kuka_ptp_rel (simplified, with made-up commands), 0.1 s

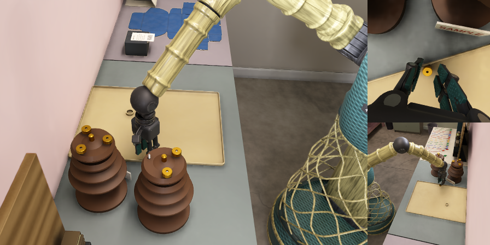R joints 124 17 9 81 -24 -46 -16, 867 -325 858, 0 0 -100, 41 -91 0, 37. Torso joints 603. Base. Camera 1189 420 1765, -39 -62 -69, -87 49 5

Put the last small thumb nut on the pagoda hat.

PTP_REL {A1 -0.43, A2 -0.01, A3 -0.05, A4 -0.07, A5 -0.01, A6 0.41, A7 -0.03}
